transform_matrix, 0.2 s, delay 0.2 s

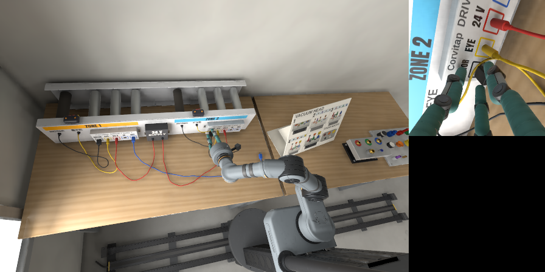R 575 398 80, 87 2 -49, -22 -87 -44, 32. Base. Camera 119 667 1004, 43 -21 -88, -15 -98 16
matrix: 0.433 -0.224 0.873 0.575 -0.497 -0.868 0.024 0.398 0.752 -0.444 -0.486 0.080; gripper: 0.032
base: 0.000 0.000 0.000

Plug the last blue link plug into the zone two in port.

matrix: 0.430 -0.224 0.875 0.565 -0.496 -0.868 0.022 0.398 0.755 -0.443 -0.484 0.084; gripper: 0.034
